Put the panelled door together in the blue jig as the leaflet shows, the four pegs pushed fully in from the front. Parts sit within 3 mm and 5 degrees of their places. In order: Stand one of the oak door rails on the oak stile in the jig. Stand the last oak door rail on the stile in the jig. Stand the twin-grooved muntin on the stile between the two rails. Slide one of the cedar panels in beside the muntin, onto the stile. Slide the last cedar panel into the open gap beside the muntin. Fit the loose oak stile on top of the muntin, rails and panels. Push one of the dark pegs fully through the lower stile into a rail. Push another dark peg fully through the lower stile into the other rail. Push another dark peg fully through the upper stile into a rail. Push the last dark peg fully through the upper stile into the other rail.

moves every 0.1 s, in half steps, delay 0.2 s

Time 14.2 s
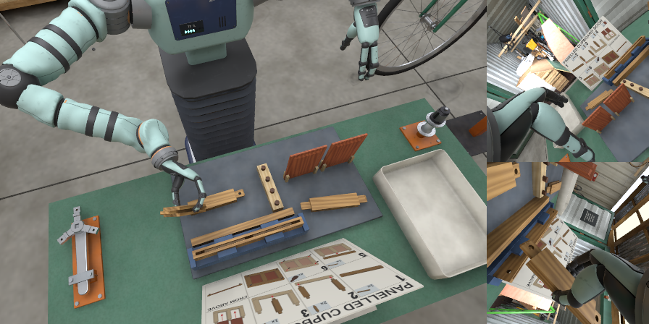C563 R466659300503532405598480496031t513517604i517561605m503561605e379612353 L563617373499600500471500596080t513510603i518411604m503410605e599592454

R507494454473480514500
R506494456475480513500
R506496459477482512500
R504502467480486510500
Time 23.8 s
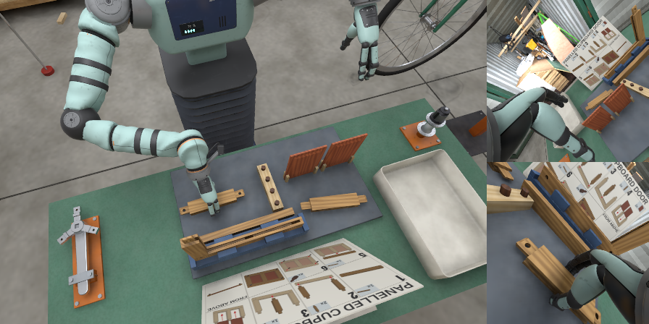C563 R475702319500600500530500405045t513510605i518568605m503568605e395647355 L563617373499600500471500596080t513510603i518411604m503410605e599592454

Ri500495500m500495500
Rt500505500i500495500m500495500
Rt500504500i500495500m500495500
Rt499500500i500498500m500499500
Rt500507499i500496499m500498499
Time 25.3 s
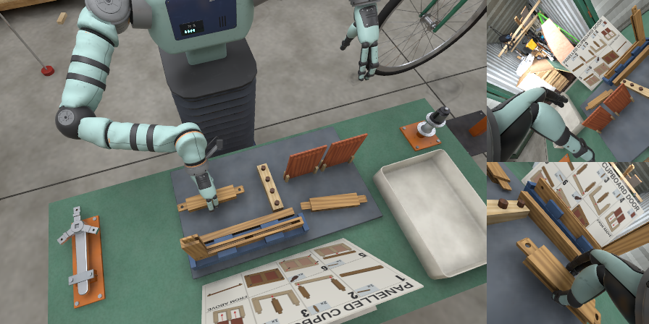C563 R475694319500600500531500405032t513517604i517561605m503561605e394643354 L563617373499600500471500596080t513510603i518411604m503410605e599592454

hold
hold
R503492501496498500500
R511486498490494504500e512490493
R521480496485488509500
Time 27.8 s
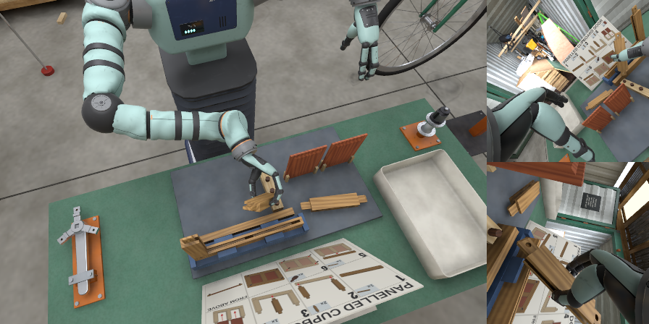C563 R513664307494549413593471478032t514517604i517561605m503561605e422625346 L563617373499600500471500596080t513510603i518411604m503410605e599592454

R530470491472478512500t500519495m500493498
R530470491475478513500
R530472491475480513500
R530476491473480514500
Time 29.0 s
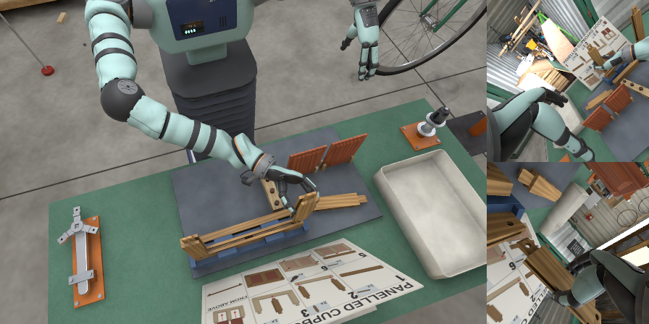C563 R534657300529502404596501529032t513517604i517561605m503561605e435617348 L563617373499600500471500596080t513510603i518411604m503410605e599592454

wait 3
R497496502
hold
R495494503
hold
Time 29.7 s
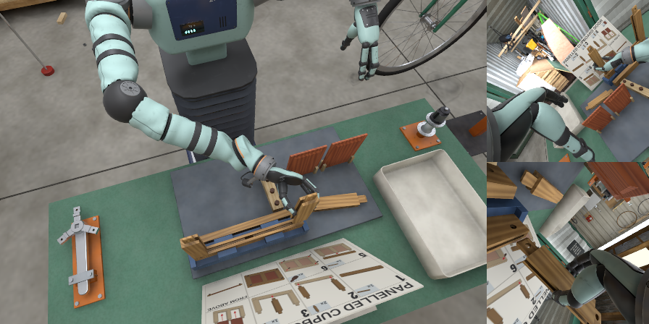C563 R534659300529501404596501529032t513517604i517561605m503561605e436619348 L563617373499600500471500596080t513510603i518411604m503410605e599592454

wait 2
R497498502
R496502500
R496506500
R497506502
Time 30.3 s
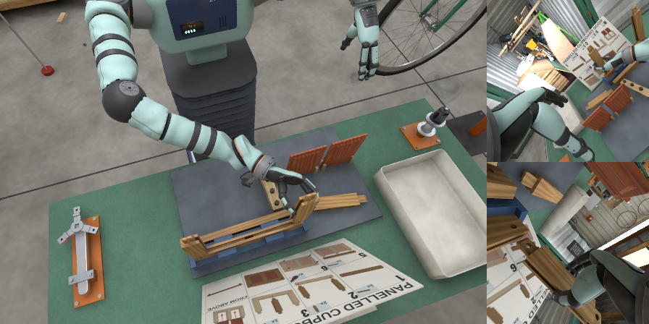C563 R534658300529501404596501529032t513517604i517561605m503561605e436618348 L563617373499600500471500596080t513510603i518411604m503410605e599592454

R497506502
R498506501
R498506501
R497508502
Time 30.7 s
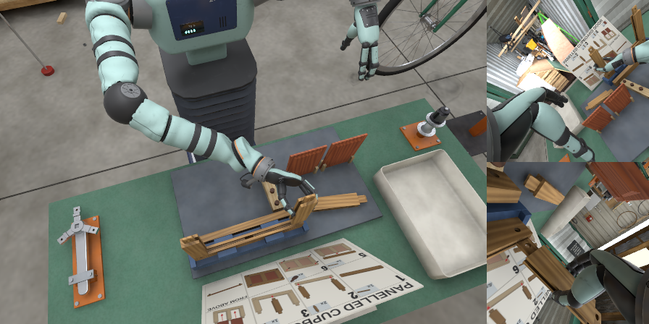C563 R533660300529501404596501529032t513517604i517561605m503561605e436620348 L563617373499600500471500596080t513510603i518411604m503410605e599592454

R498508504
R498506504
R497506502
R497506502
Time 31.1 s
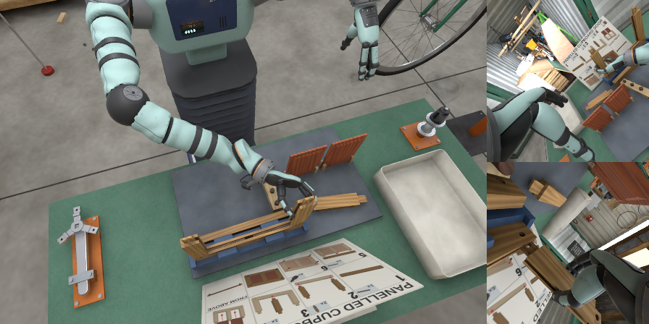C563 R533663300529501404596501529032t513517604i517561605m503561605e436622349 L563617373499600500471500596080t513510603i518411604m503410605e599592454

R497506502
R498506501
R498506501498500501500
R497506502
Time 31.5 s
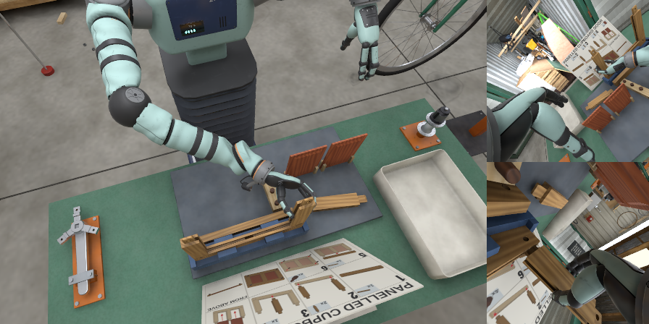C563 R533665300529501404596501529032t513517604i517561605m503561605e436624349 L563617373499600500471500596080t513510603i518411604m503410605e599592454

R497504502
hold
hold
R497498502t499515497i501490498m500495499
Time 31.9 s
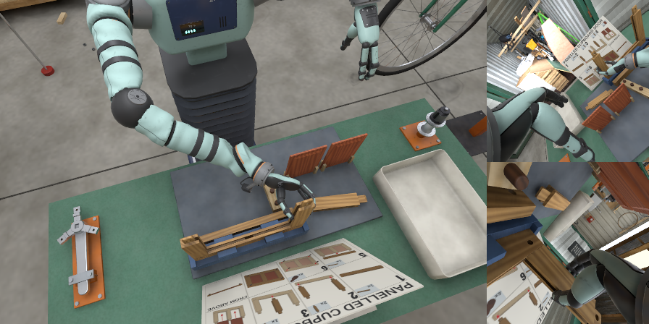C563 R533667299529501404596502529032t513517604i517561605m503561605e437626349 L563617373499600500471500596080t513510603i518411604m503410605e599592454

Rt500505500i500497500m500498500
Rt500499500i500501500m500501500
Rt500499500i499501500m500501500
Rt500499500i500502500m500502500
Rt500498500i500502500m500502500
Rt500494500i500506500m500506500
Rt500495500
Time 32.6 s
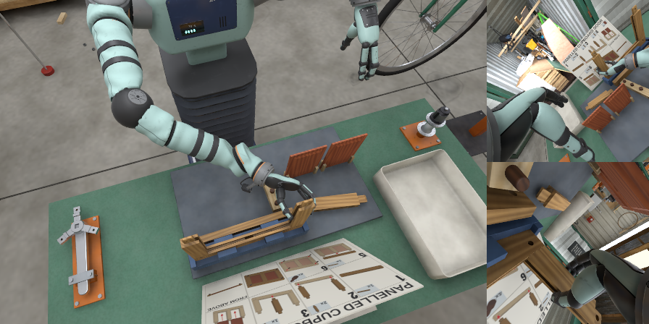C563 R533667300529501404596502529037t513514605i517564605m503563605e437626349 L563617373499600500471500596080t513510603i518411604m503410605e599592454

Rm501504500
Rt500499500
R498496504 L497498499t500498501i500502501m500503500
R496496512 L499508491t500492501i500508501m500508500
R490496522e496494498 L503522482502502499500t500489501i500511501m500512500
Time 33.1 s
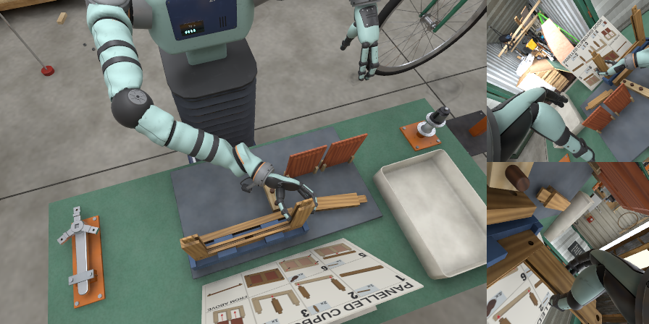C563 R533667300529501404596502529047t512510605i517569605m503569605e437626349 L563617373499600500471500596080t513510603i518411604m503410605e599592454

R485494533502502499500e488492496 L505542466503504501500t500488500i500512500m500512500
R480492540505504497500e480494494 L508560451503504501500t500488500i500511500m500512500
R474488537510506494500 L510570443503504501500t500495500i500501500m500504500
R467482527516510492500 L512574439503506501500t500487500i500508500m500505500
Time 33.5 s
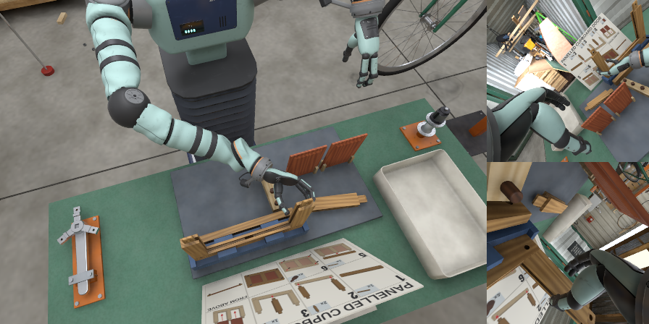C563 R532667304529501404596502529047t512510605i517569605m504569605e435624349 L564623369499600502472498596065t513500605i518422605m504422605e600596450

R464476517523514488500i501500500 L512574439502506499500t500497500i500502500m500502500
R462474511527516486500 L512574439502506499500t500497500i500504500m500505500
R461472510528516488500 L511574437502506499500t500494500i500504500
R460472508528516488500e468484494 L512576439502506499500t501479496i500513498m500507498
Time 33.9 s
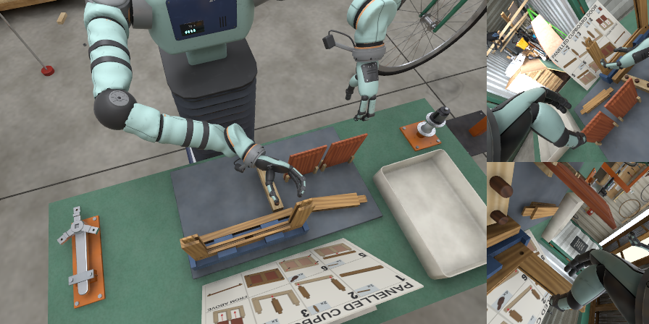C563 R525664310522512403597493521047t512510605i517569605m504569605e428623347 L567640355498600505476495597047t513489605i518430606m504429605e600607439

R460472508529516487500e469484495 L512576439502504499500t500497500i500502500m500502500
R462472507528516485500e467488496 L512576439504504500500t500506500i500497500m500499500
R462472507528516485500 L512574439502506499500
R459474506528516488500 L512576439502506499500i500497500
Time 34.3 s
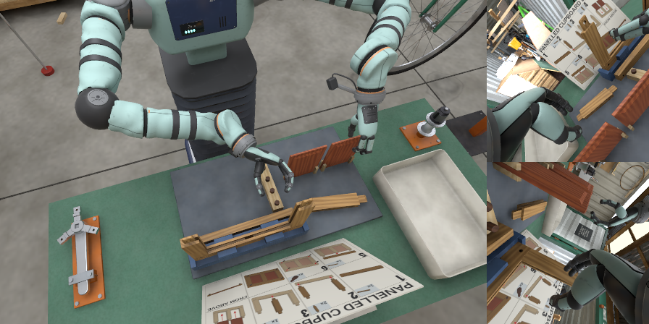C563 R517660312513532406598480506047t512510605i518569605m504569605e420620345 L570657341498600508480492598028t513477603i518438605m504434604e597619428

R460474508528516488500 L512576439502506499500
R460472508529516487500 L511574442502506499500
R461472505529516487500 L508574451502504499500t500501500
R461474505528516488500 L506572464502504499500
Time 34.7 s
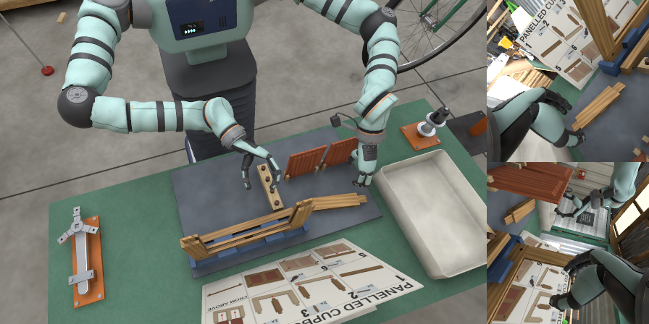C563 R508655314506551414595470489047t512510605i518569605m504569605e412618345 L574674328498599512485488598043t513488604i518432605m504432605e590630417

R460474508528516488500 L503556482
R460472508528518488500e469476503 L500536493499502498500
R460472508528518488500e472474503 L499516498
R461474505529516487500e468476505
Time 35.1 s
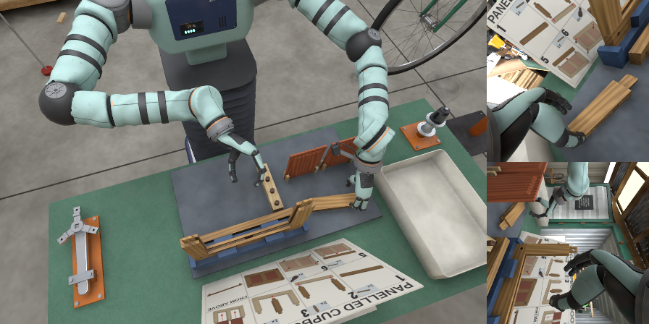C563 R500650315502568427589466471047t512510605i518569605m504569605e405615345 L575690319498599514488485598044t513489604i518432605m504432605e582637409

R461474505529516487500
R459472506529516487500
R459474506529516487500
R461476505528516488500
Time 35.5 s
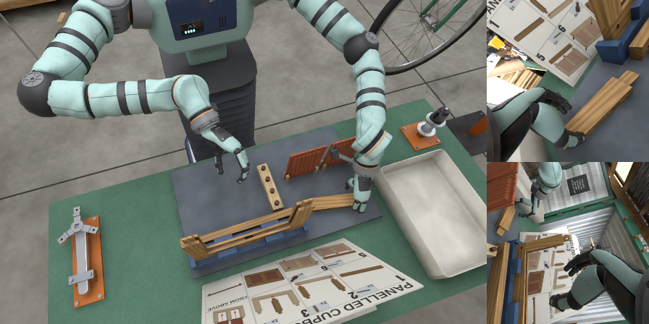C563 R491645317502583444581466452047t512510605i518569605m504569605e397609346 L575693319498599514489486598044t513489604i518432605m504432605e581638409

R459476506528516488500
R456476505528516488500
R447480509524512490500
R433484513519510493500
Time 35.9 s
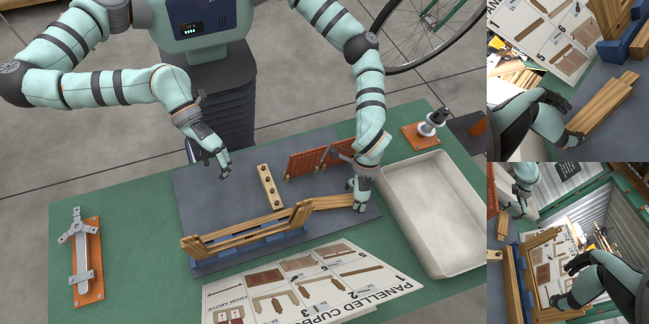C563 R483641318505593463571470436047t512510605i518569605m504569605e389604349 L575693319498599514489486598044t513489604i518432605m504432605e581638409

R416490516513508494500
R404494519508504498500
R398498520506504499500
R398498520506504499500
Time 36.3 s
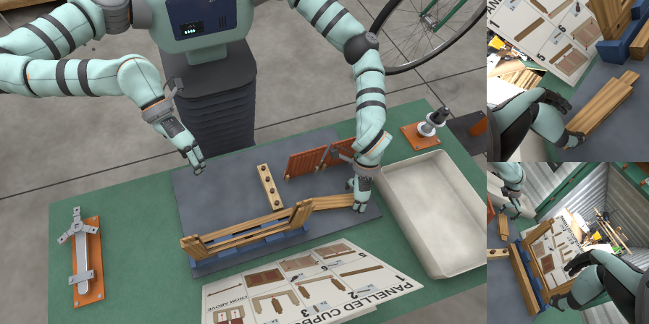C563 R468638321509597476563476426047t512510605i518569605m504569605e375600356 L576693319498599514489486598044t513489604i518432605m504432605e581638409

R399498519506502499500
R399498519506502499500
R402498520506502499500
R412496516506502499500
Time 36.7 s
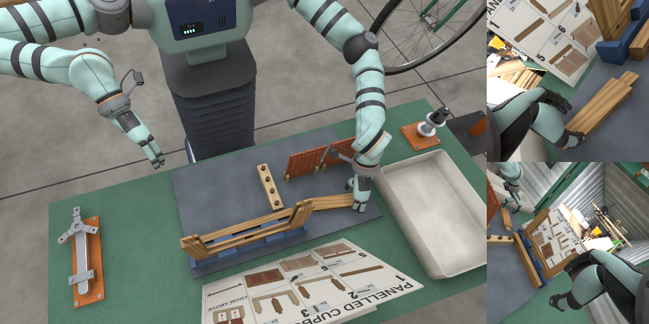C563 R446638325510597480561478424047t512510605i518569605m504569605e356596374 L575693319498599514489486598044t513489604i518432605m504432605e581638409

R433496513504502500500
R456498508503502501500
R480498505
R495498503
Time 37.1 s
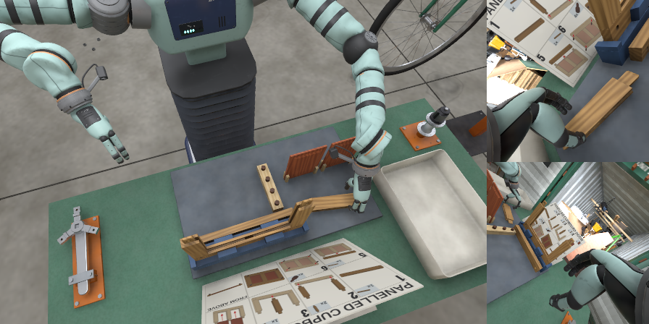C563 R427637329512598484559480422047t512510605i518569605m504569605e347589394 L575692319498599514489486598044t513489604i518432605m504432605e581638409

hold
hold
hold
hold
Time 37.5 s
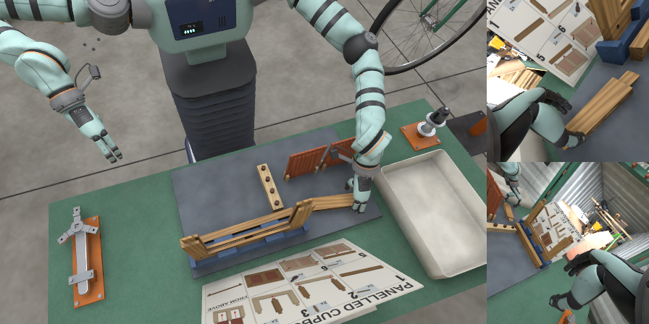C563 R425638329511598484559481421047t512510605i518569605m504569605e346588397 L575693319498599514489486598044t513489604i518432605m504432605e581638409

R501498502 L500496504
R504498502 L501494506
hold
hold
L499496503
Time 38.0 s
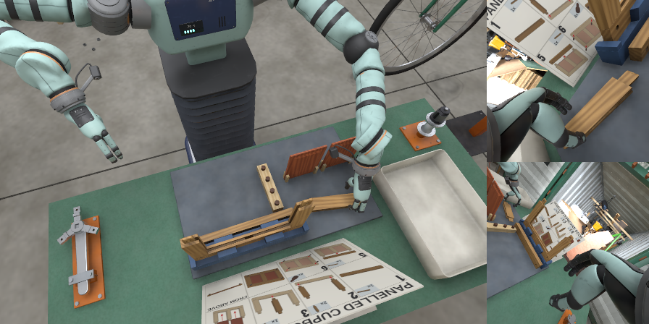C563 R425638329511598484559481421047t512510605i518569605m504569605e346588397 L575692319498599514489486598044t513489604i518432605m504432605e581638409

hold
R499498503 L501500502
L501510502
L501522502
L501530502
L499532503
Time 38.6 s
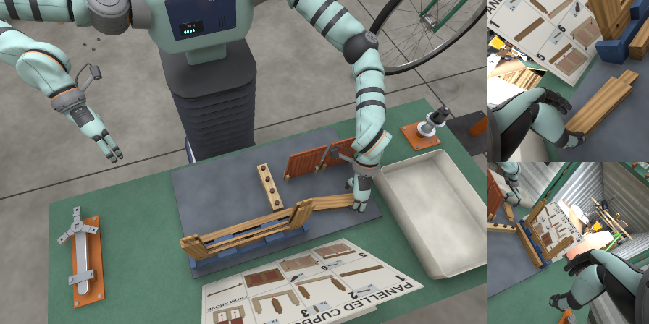C563 R425638329511598484559481421047t512510605i518569605m504569605e346589397 L576693319498599514489486598044t513489604i518432605m504432605e581639409

L499524503
L501512502
hold
L499498503
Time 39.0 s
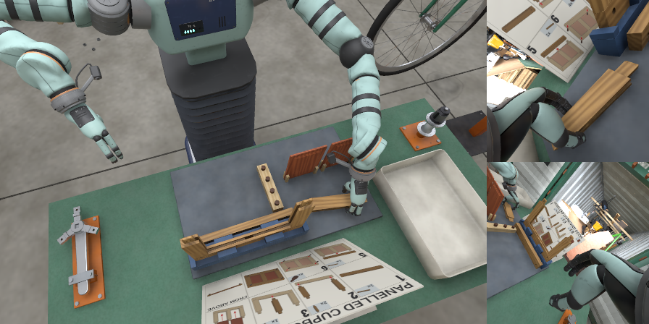C563 R425638329511598484559481421047t512510605i518569605m504569605e346589397 L576700319498599514488486598044t513489604i518432605m504432605e579642409

Lt500499500i500501500m500501500
Lt500495500i500505500m500505500
hold
Lt500495500i500505500m500504500
Lt500496500i500505500m500504500
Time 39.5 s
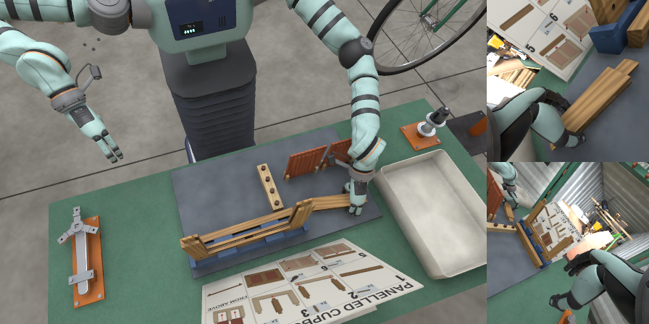C563 R425638329511598484559481421047t512510605i518569605m504569605e346588397 L576701319498599514489486598042t513488604i518433605m504433605e579642409

Lt500501500i500501500m500504500
Lt500498500i500502500m499500500
Lt501485497i500509498m500503499
Lt502473493i499516496m500506498
Lt503469489i499519494m501509497
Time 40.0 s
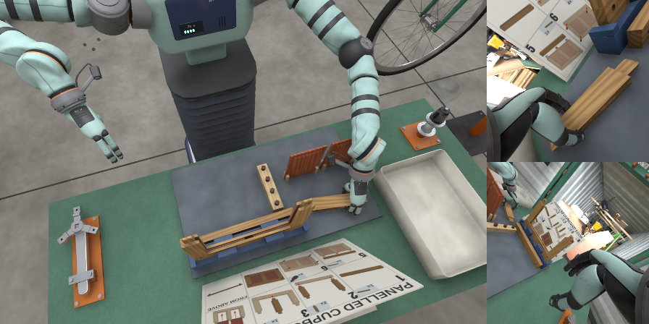C563 R425638329511598484559481421047t512510605i518569605m504569605e346589397 L576701319498599514489486598036t513486605i518437605m503437605e579642409

L499498503t503471490m500510497
L499492503t503470490i500521494m500512497
L499484503
L501472502
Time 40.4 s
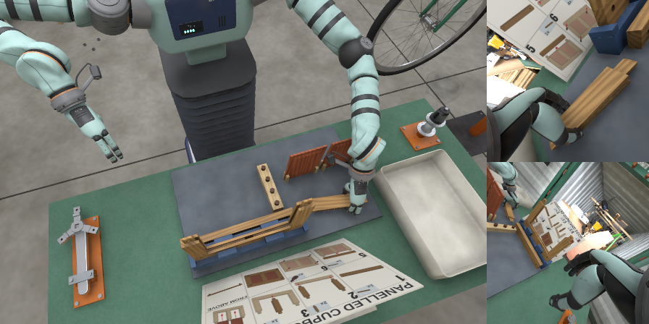C563 R425638329511598484559481421047t512510605i518569605m504569605e346589396 L576701319498599514489486598031t513482604i517439605m503438605e579642409

L501462502
L499462503
L499470503
L501482502
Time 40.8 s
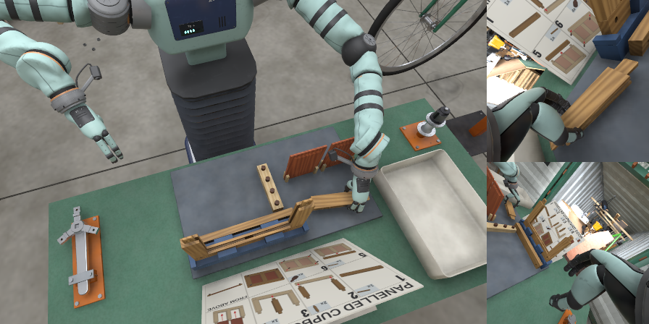C563 R425638329511598484559481421047t512510605i518569605m504569605e346588397 L576696319498599514488486598031t513483604i518440605m503439605e581640409

hold
hold
L499496503
hold
L495490503497504499500
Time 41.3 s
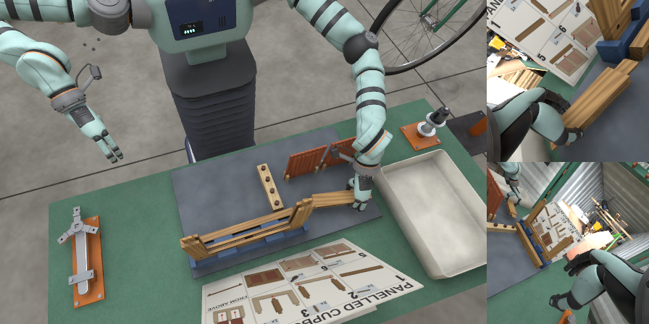C563 R425638329511598484559481421047t512510605i518569605m504569605e346589397 L576692319498599514489486598031t513483604i518440605m503439605e581639409

L487484506494506494500
L476472507492510486500
L463458509489514481500
L456450508485518479500
